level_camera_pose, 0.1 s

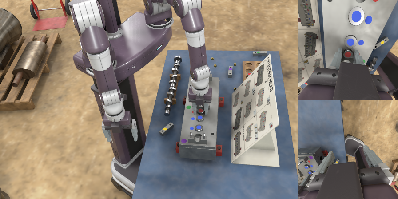R -221 966 802, 0 100 -1, -100 0 6, 94. L 101 1064 1000, 0 100 0, -98 0 19, 38. Base. Camera 1196, -8 69 72, 99 12 0
R445741451500600499400500506094 L525766500500600500402500519038 B500500500

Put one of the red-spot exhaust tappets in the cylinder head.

L525766500500600500402500519043
